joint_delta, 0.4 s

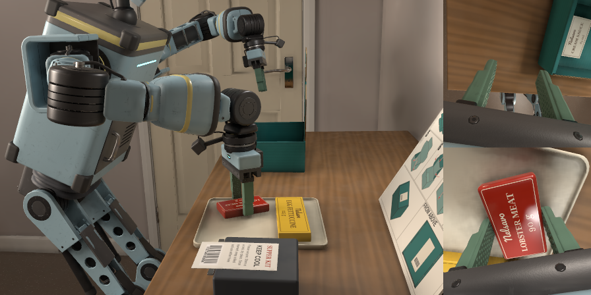R joints 114 67 -99 108 -94 80 14, 466 -370 20, 1 0 -100, -45 89 0, 58. L joints 145 59 -110 118 103 -74 55, 467 247 178, 18 -17 -97, -5 -98 17, 50. Torso joints 420. Base. Camera 584 -1270 390, -17 95 -26, 99 16 -5

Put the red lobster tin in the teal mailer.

R533489529515530553490496
